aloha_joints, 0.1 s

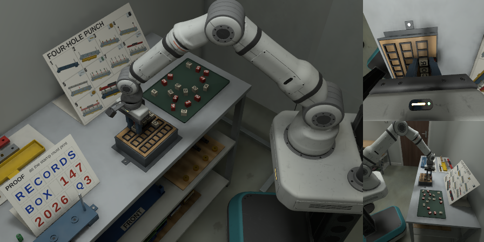R joints 6 45 93 0 42 120, 645 -65 840, 0 0 -100, 80 -60 0, 30. Torso joints 490. Base. Camera 440 863 1948, 3 -66 -75, -100 -5 1
[0.111, 0.793, 1.617, 0.005, 0.726, 2.094, 0.27, 0.490, 0.000, 0.000, 0.000]

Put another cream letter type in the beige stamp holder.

[0.111, 0.787, 1.617, 0.005, 0.733, 2.093, 0.33, 0.490, 0.000, 0.000, 0.000]
